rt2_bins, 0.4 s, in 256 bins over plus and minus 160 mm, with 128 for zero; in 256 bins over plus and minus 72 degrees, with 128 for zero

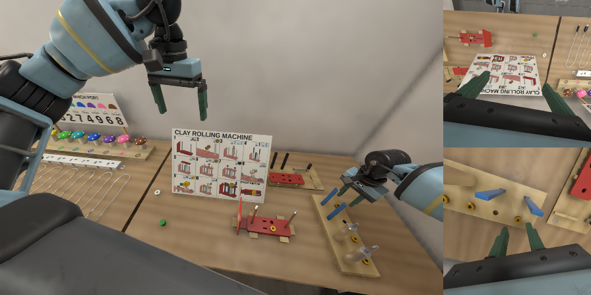R 574 -339 93, 0 1 -100, 74 67 1, 36. L 440 235 435, 0 0 -100, 0 100 0, 110. Base. Camera 135 26 617, 72 24 -65, 31 -95 0

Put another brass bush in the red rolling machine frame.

0 129 127 114 128 128 128 171 128 128 128 128 128 128 0 128 128 128
